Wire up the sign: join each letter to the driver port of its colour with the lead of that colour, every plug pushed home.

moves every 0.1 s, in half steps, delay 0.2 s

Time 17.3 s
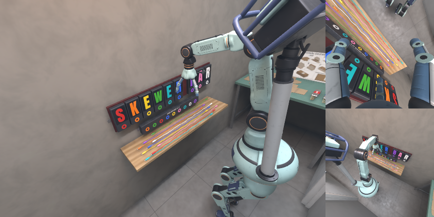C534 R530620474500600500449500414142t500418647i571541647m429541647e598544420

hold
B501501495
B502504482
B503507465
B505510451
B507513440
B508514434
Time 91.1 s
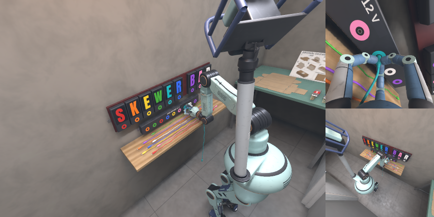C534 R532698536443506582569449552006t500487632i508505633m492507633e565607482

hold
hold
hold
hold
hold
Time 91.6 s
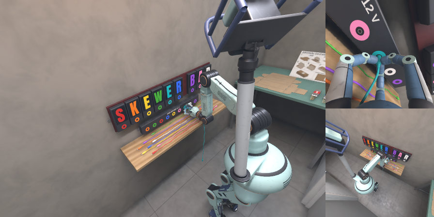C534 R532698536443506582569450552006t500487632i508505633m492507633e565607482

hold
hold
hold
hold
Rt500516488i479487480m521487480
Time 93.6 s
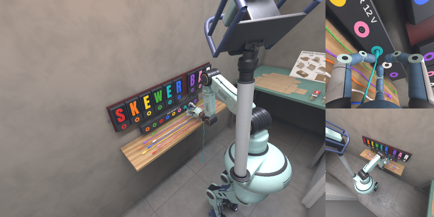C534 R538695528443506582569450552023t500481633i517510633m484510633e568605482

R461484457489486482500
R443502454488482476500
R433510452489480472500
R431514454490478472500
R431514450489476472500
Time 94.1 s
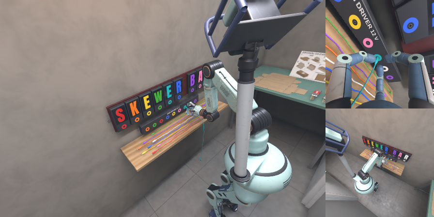C534 R532688516437521575556445562022t500481633i517510633m484510633e566588473

R438510447489478472500
R441508443487478471500
R443506442485480471500
R445506440485480471500
R445506440487480471500
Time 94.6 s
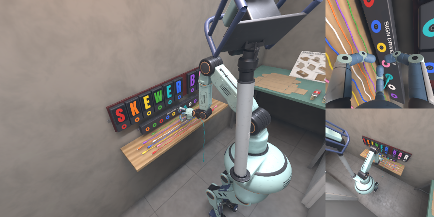C534 R514692502432545558526441576022t500481633i517510633m484510633e560577460

R443506438487478471500
R443506438487478471500
R442506437487478471500
R442506437489478472500
R442506437489478470500
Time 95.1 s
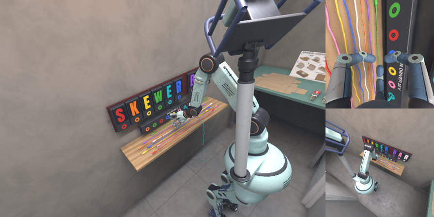C534 R498694484438569538495448585022t500481633i517510633m484510633e556567445

R442506436489478470500
R440508433489478470500
R440510433491480470500
R443508430491480470500
R448510420491480470500
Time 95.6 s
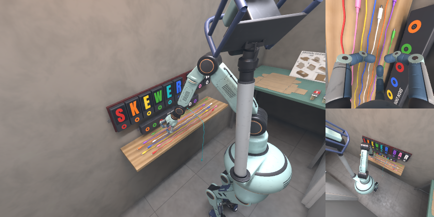C534 R482697466454587519465462586022t500481633i517510633m484510633e551566436

R452510413491480468500
R454510409491480468500
R456510412493480470500
R460510414493482470500
R465508421494484473500
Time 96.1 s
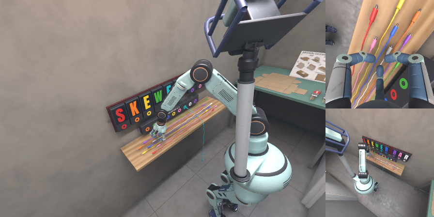C534 R470699446477597507443481580022t500481633i517510633m484510633e539573427

R473506443497488481500
R484504465498492489500
R494502485
hold
hold
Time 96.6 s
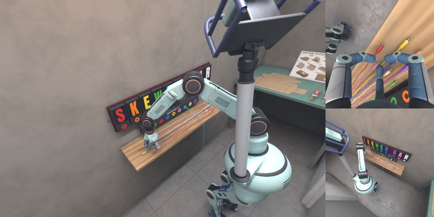C534 R461701426500600501429500571022t500481633i517510633m484510633e528583419

R500512502500498500500
R497528504500496500500
R495544503500494500500
R495550503500492500500
R500546502
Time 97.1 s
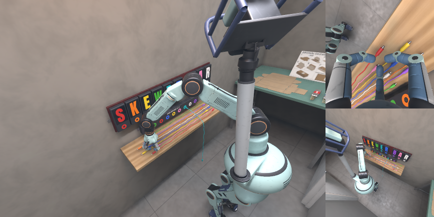C534 R461703425500600500428500570022t500481633i517510633m484510633e527585419

R500534500
R500522500
R500512500
hold
hold
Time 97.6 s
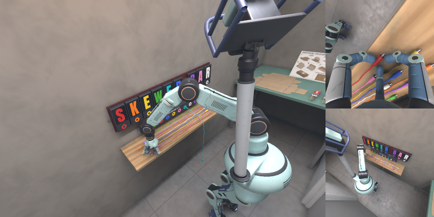C534 R460715426501600500426500567022t500481633i517510633m484510633e523592420

Rt500505500i496497500m504497500
hold
Ri498499500m504497500
Rt500500499i499499499m501499499
R500504500t500502498i496497497m503498497
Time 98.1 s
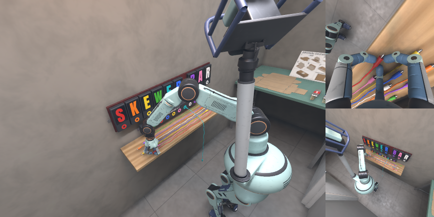C534 R460715426500600500426500567018t500483633i515509633m485509633e523592420

Rt500503497i494496496m505497496
Ri495497497
Ri496497498m503498499
Rm501498500
Ri499497499
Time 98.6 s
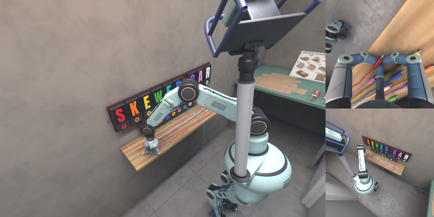C534 R460715426500600500426500567013t500484632i513508631m489507631e523592420

R500496500
R500490498
R504484490500496500500
R512484480500494500500
R516494476500494500500t500504498i500496499m500497499
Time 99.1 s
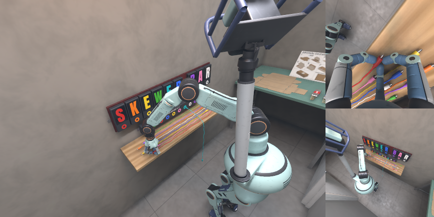C534 R460715426500600500426500567013t500484632i512508631m490507631e523591420

R513508480500494500500
R511514486
R503512492
R500508498
hold
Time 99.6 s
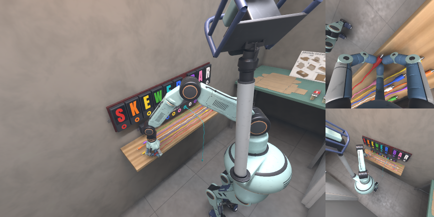C534 R463714421500600500422500563013t500484632i512507631m489507631e524588418

hold
Rm499496499
hold
Rt500502499i500498500m500498500
Rt500501500i500499500m500501500
